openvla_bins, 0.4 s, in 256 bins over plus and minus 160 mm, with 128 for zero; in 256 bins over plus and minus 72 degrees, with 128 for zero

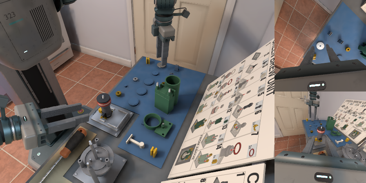R -174 65 592, 78 -16 61, 58 55 -60, 46. L 109 -147 856, 4 72 70, 25 67 -70, 52. Camera 538, -4 -72 -70

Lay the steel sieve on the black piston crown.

128 128 128 128 128 128 91 128 132 132 128 128 128 103
